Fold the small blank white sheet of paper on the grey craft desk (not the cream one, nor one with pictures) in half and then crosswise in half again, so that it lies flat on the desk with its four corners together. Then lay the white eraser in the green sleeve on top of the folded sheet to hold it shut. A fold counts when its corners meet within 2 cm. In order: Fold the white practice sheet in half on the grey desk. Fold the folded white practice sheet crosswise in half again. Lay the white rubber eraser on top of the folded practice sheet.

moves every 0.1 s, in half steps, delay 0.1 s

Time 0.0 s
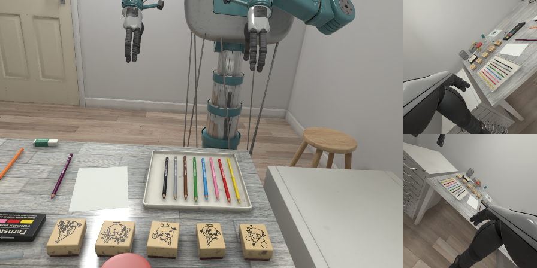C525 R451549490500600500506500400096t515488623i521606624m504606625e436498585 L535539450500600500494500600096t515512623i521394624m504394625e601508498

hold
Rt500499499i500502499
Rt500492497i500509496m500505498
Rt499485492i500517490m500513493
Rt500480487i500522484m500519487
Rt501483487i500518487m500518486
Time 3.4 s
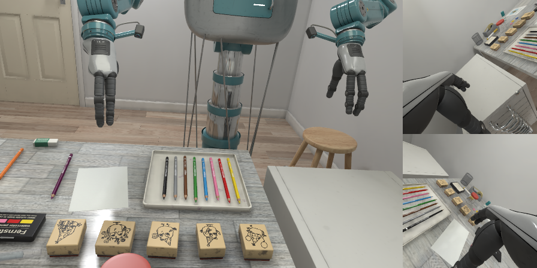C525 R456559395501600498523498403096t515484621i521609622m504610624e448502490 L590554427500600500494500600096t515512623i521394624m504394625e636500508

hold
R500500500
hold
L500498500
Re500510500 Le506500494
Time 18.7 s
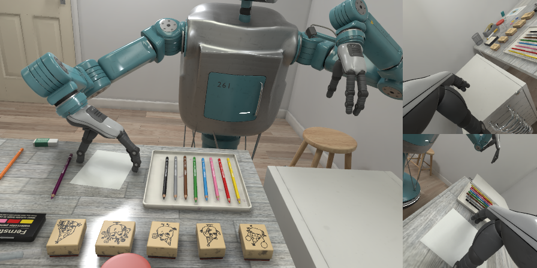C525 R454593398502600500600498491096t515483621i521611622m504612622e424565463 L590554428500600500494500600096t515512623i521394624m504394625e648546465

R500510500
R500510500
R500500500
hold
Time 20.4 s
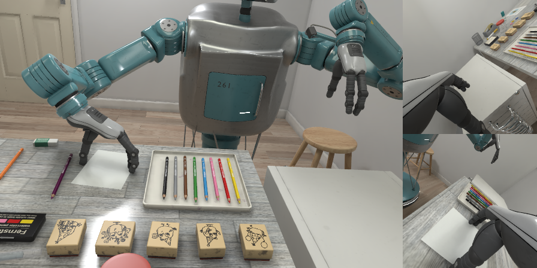C525 R454593398503600499600497491096t515488622i521595625m504603624e424565463 L590554428500600500494500600096t515512623i521394624m504394625e648546465

Rm500486501
R497512499m500486501
Rm500486501
Rt500515503i500492501m500495501
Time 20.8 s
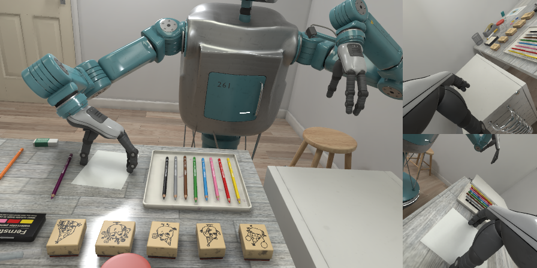C525 R454593398503600500600497491092t515489623i521593625m504598625e424565463 L590554428500600500494500600096t515512623i521394624m504394625e648546465

R497512502t501529504i500483501m500491501
R497512502t501542502i499475499m500488500
R498512501t502541500i499476498m500489500
Rt502536497i500480497m500491499
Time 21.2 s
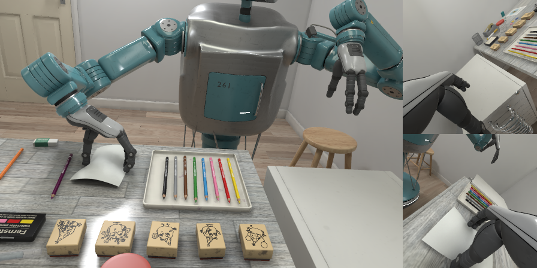C525 R454592398502600500600498491064t514505626i521579626m504587625e424565463 L590554428500600500494500600096t515512623i521394624m504394625e648546465

Rt503531494i500485497m500491499
Rt503526492i500487496m500490498
Rt503528489i500480494m500482497
Ri500482495m500484497
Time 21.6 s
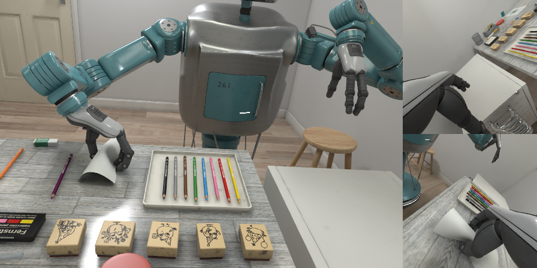C525 R454593398501600500600499491019t516535622i520561622m504576624e424565463 L590554428500600500494500600096t515512623i521394624m504394625e648546465

Rt501513495m500487499
Rt501511496i499488497m500492500
R500506500t501512496i499487497m500493500
Rt501510497i499488497
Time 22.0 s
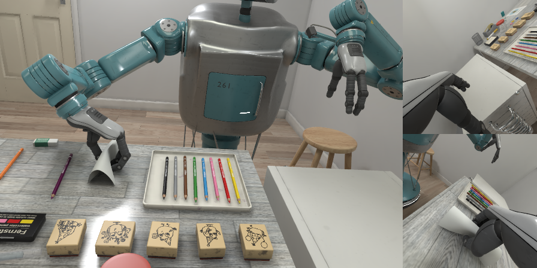C525 R454593398502600500600498491002t516542619i521554622m504562623e424565463 L590554428500600500494500600096t515512623i521394624m504394625e648546465

Rt501507499i499490498m500496500
Rt500503500i499493499m500498500
Rt500500501i499496500m500499501
Rt500499501i500497500
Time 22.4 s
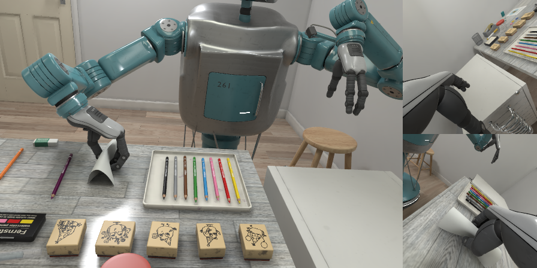C525 R454592398502600500600498491002t515539622i521552624m504559624e424565463 L590554428500600500494500600096t515512623i521394624m504394625e648546465

Rt500499501i500499500
Rt500494502i501510503m500504502
Rt500478505i501529505m500514504
Rt499463503i502547502m500529503
Rt498458500i501540501m500540500
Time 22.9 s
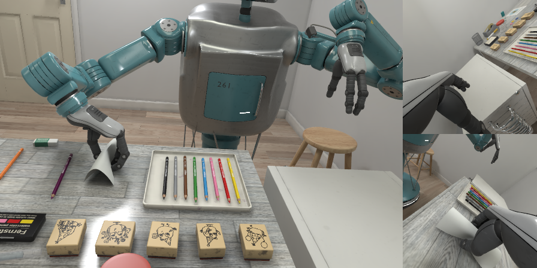C525 R454592398502600500600498491035t515523626i522574629m504573628e424565463 L590554428500600500494500600096t515512623i521394624m504394625e648546465

Rt500468497i500525497m500531498
Rt501476496i499514496m500520498
Rt502485496m500515498
Rt501489496m500513498
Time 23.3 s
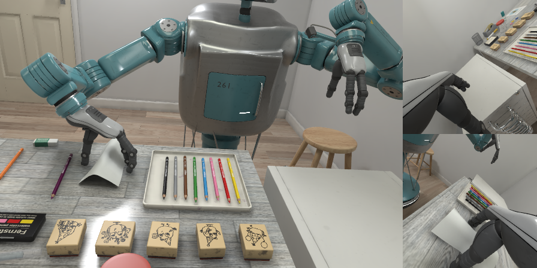C525 R454592398503600500600497491096t515489623i521600626m504603625e424565463 L590554428500600500494500600096t515512623i521394624m504394625e648546465

R499500498500500500500t500501500i500503499m500503499
R500496500t500513502i500496500m500490501
R500492500501500502500t500520503i500491500m500486501
R499488503t500517502m500486501
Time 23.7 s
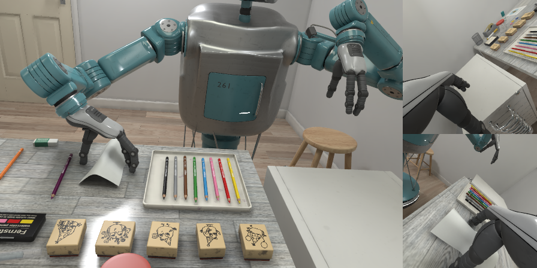C525 R454592398503600500600497491086t515497624i521595627m504599625e424565463 L590554428500600500494500600096t515512623i521394624m504394625e648546465

R500482500t500513500m500488500
R500478500501500502500t500510500i500495499m500488500
R500476500t500510500i500491500m500488500
R500478500499500503500t500503500i500490500m500489500
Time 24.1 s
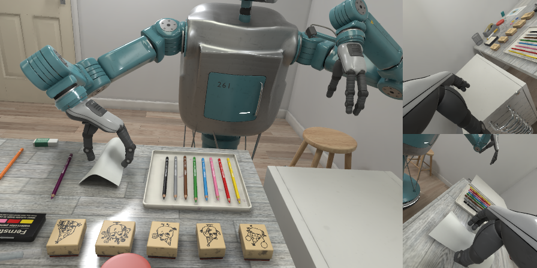C525 R454588398501600501600499491059t515511625i521587626m504584625e424563462 L590554428500600500494500600096t515512623i521394624m504394625e648546465

R502480499499500503500t500502500i500490500m500495500
R500486500t500502500i500497500m500496500
R500490500501498502500i500496500
R500494500t500503500
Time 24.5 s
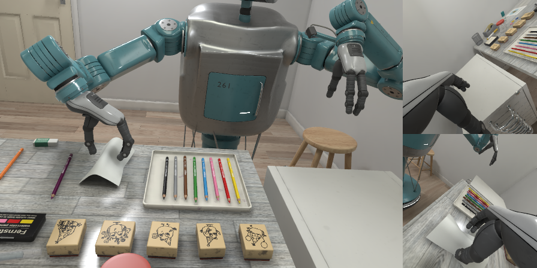C525 R454584398500600500600500491049t515514625i521579626m504577625e424561461 L590554428500600500494500600096t515512623i521394624m504394625e648546465

Rt500508499i500491499m500496499
Rt500501500i500499500m499500500
Rt499500500i500501500m500501500
Rt500498500
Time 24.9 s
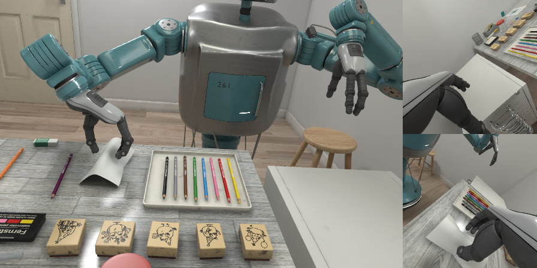C525 R454584398500600501600500492042t515518624i521574626m504576625e424561461 L590554428500600500494500600096t515512623i521394624m504394625e648546465

R502504499t500498500i500503500m500502500
R503512501t500498500
R503518501500502500500
R503520501
